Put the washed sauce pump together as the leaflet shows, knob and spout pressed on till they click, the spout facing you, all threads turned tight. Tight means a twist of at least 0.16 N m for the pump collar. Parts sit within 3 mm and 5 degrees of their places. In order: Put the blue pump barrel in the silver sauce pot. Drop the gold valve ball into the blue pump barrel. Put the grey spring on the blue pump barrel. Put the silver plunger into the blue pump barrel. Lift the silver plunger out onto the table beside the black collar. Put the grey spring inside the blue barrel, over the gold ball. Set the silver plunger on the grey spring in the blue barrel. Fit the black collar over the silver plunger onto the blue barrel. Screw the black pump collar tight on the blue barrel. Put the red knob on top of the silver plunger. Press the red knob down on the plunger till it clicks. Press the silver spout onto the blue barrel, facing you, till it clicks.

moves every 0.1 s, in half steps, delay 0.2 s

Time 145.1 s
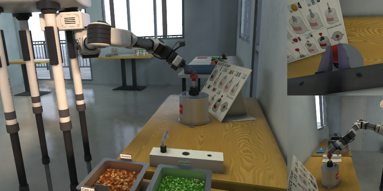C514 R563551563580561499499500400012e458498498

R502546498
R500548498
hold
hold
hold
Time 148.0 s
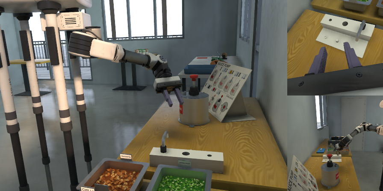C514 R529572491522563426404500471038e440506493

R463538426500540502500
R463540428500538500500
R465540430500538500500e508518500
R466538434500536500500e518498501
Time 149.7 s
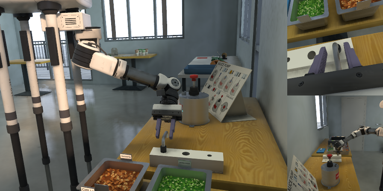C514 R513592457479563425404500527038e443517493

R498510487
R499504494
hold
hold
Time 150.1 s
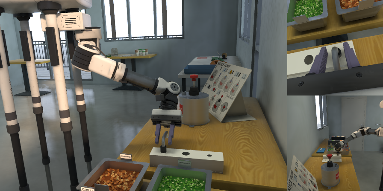C514 R512595454479563425404500527028e443519493

hold
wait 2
R500478500
R503458505500498500500
R515448529500486500500
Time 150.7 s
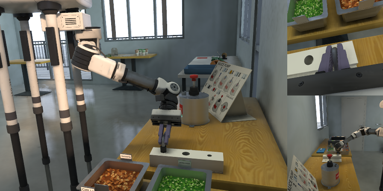C514 R512595454479563425404500527011e443519493

R527454558500472498500
R536460578500464500500
R540464587500462500500
R543468594500462500500
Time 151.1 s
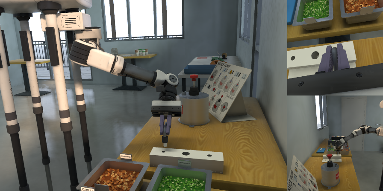C514 R515586460486563424402500518011e441513492

R541470595500462500500
R538472597500462500500
R539470595500460500500
R538472597500460500500
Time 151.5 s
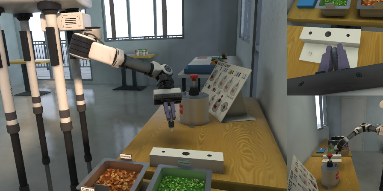C514 R523579478507563423400500491011e441507493

R538474599500462500500e525476507
R535474601500462500500
R535474601500462500500
R534476600500460500500
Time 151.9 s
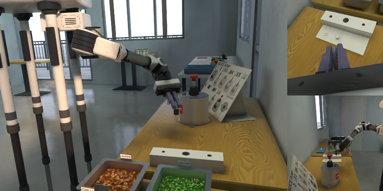C514 R531573498528563427407500464011e445503494

R534476600500460500500
R531476602500462500500e534480513
R531474604500462500500
R528476605500460500500
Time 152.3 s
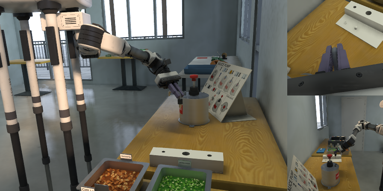C514 R538568518547563438420500440011e450499495

R528476605502460500500
R527478605502462500500e539488518
R527480605500462500500e543484521
R523482600500464500500e541488520
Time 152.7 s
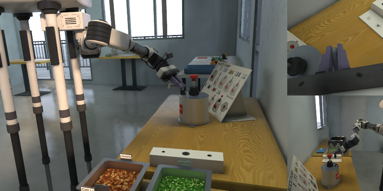C514 R544563539562563453439500421011e458496498

R519486591500466500500e533492517
R513494572500474500500
R509500551500480500500
R505502527
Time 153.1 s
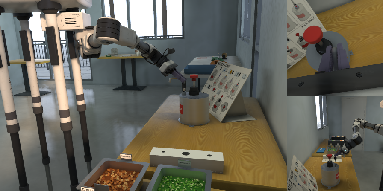C514 R549559560571563470461500408011e466494502

hold
hold
hold
hold
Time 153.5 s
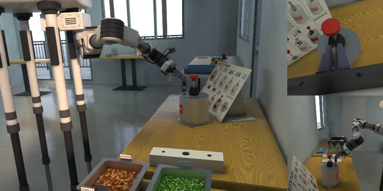C514 R550559566574563476469500405011e469494504

R500508500502500502500
R498518500503500505500
R498520500501500504500
R500516500
R500516502
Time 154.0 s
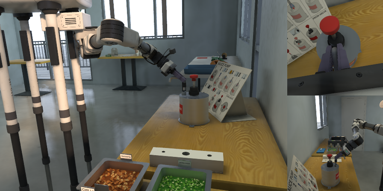C514 R550562566572565477469500405011e469495503

R500520500
R500524500
R500522500e506508501
R500514500
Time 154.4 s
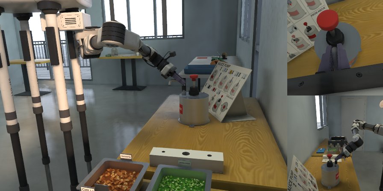C514 R550565566572565477469500405011e470498503

hold
hold
R500516500
R500528500
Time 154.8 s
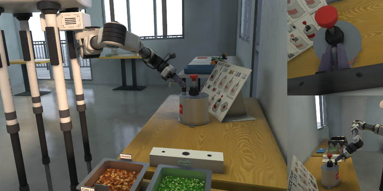C514 R550567567573565476469500405011e471499504

R500538498
R502546498
R500546498
hold
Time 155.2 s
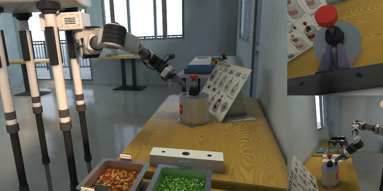C514 R550567567574563476469500405011e471500503

hold
R502530500
R500518500
R500508500
R500500500
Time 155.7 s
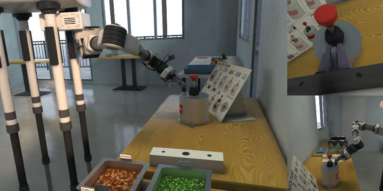C514 R550568567575562476469500405011e472501503

R500498500
hold
hold
R502496500501500504513
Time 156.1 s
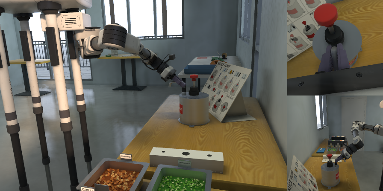C514 R550568567573564476469500405011e471501503

hold
R502496500502500502500
Re500490502
hold
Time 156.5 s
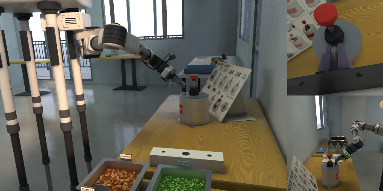C514 R550568567573565476469500405011e471500503

hold
R494492501
R483472503
R474446507500500500540
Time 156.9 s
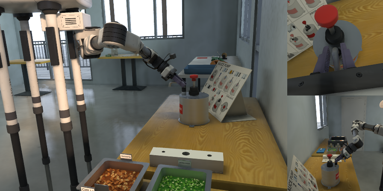C514 R550567567572565477469500405024e471499504

R472422509500500500540e474446499
R474414509500500500532e471440503
R478416506
R485432505e476472499
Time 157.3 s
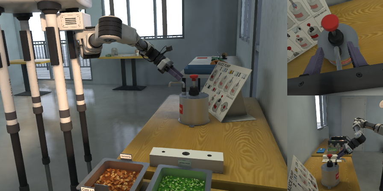C514 R546555568572565477469500405060e467493503

R489448504e487502493
R493470503e496520491
R498488500e497516493
Re498506498
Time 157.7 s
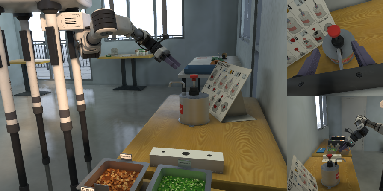C514 R542542569572565477469500405070e462486503

hold
hold
R500500502
hold
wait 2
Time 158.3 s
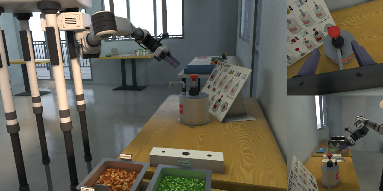C514 R542541569572565477469500405070e462488502

hold
hold
hold
hold
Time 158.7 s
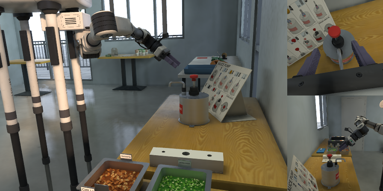C514 R542541569572565477469500405070e462488502

hold
hold
hold
hold
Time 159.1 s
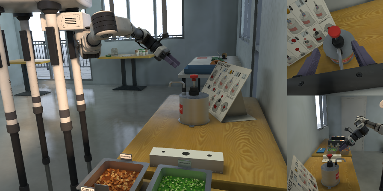C514 R542541569572565477469500405070e462488502

done
